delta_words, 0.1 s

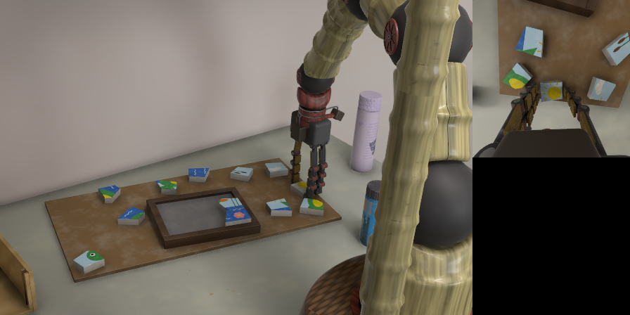R 198 811 1416, 0 100 1, -57 -1 82, 56. Camera 851, 2 47 88, 100 -4 0

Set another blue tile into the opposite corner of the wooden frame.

R up 1 close 12
